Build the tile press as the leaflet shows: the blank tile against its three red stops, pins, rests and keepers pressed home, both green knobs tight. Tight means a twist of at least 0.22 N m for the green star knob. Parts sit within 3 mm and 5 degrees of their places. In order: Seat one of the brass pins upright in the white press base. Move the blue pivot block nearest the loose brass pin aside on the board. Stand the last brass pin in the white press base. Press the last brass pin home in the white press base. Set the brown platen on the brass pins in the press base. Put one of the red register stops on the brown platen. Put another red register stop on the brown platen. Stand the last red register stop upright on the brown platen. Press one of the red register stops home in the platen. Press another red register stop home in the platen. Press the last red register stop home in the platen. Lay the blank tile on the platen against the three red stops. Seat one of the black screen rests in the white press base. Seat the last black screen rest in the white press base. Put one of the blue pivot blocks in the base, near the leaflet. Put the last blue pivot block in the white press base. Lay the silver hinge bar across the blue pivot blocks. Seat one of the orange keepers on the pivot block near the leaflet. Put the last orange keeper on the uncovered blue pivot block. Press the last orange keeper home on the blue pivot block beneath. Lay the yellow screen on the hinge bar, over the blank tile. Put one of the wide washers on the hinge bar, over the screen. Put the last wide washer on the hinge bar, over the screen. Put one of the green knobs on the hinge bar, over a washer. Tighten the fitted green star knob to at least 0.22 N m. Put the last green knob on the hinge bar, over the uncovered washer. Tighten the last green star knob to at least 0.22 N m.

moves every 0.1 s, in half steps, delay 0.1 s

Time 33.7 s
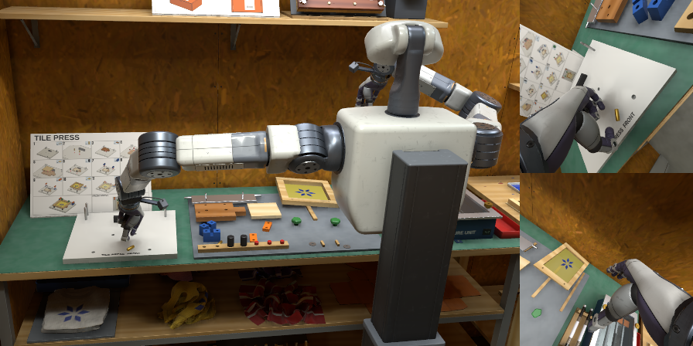C521 R591607709500600500483500599096t515488623i521606624m504606625r487607622l472604602e668590659 L403694628471594485494482402020t517478607i517429608m507457574r490460566l478461560e442597552

L502502504494468523500t500496500i500500499
L500502504495466525500t500502499i500502499m500500499r500500499l501499499
L500504504493466526500t500501499i500502500m500500501r500501500l501500500
L500504504493464526500t500499500i500503501r500501500
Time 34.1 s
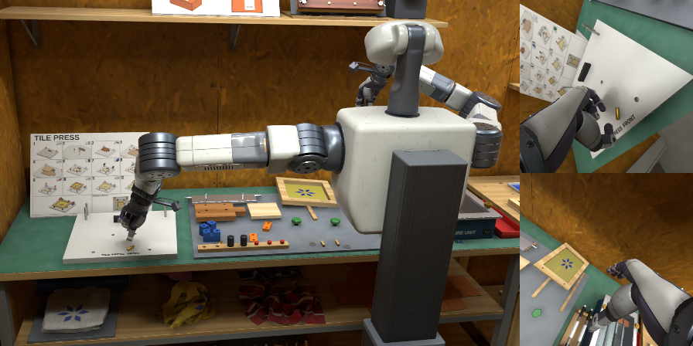C521 R591607709500600500483500599096t515488623i521606624m504606625r487607622l472604602e668590659 L403694628461588474519479404015t517475606i517433607m507457573r490460566l479461559e442598552

L500502504493464526500r500500501
L500502504493464526500t500499500i500501500r500499500
L500504504493466526500t500497499i500504499m500500498r500499498l500499498
L499504503493466526500t500499499i500501499m500500499r500500499l500499500
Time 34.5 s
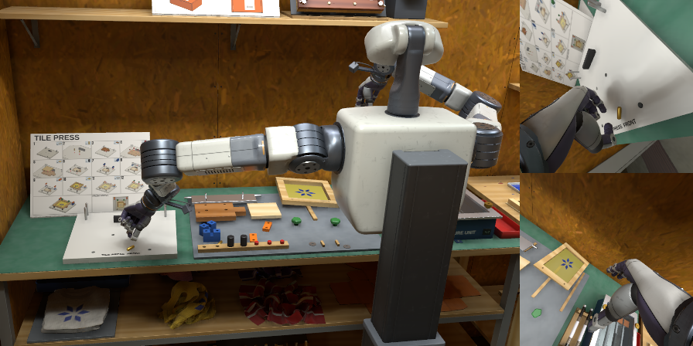C521 R591607709500600500483500599096t515488623i521606624m504606625r487607622l472604602e668590659 L403694629455580460544481412012t517473606i517435608m507457574r490460566l479461560e442603557

L500504504493466526500t500497499i500503499m500500498r500500498l500500499
L500504504493464526500t501500501i500498501m500500501r500500501l500500501
L500506504492466524500i500498501
L499506503491466525500t500501501l500500501
